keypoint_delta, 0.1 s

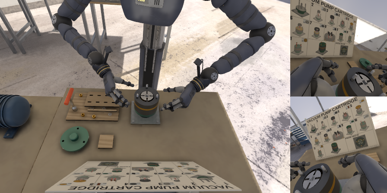R -38 528 477, 86 50 -13, -15 0 -99, 96, tips 15 -12 123, 24 106 124, 7 106 125, -10 40 66, -22 39 59. L 120 527 453, -85 50 13, 15 0 99, 85, tips 15 12 123, 22 -106 124, 4 -70 119, -10 -40 66, -21 -39 60. Base. Camera 1490, 5 75 66, 100 -6 0

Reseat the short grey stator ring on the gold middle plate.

Rt500500500i500500500m500500500l500500500 L500500500502500511498500489t500500500i502500500m502465506r500500500l500499500 B500500500
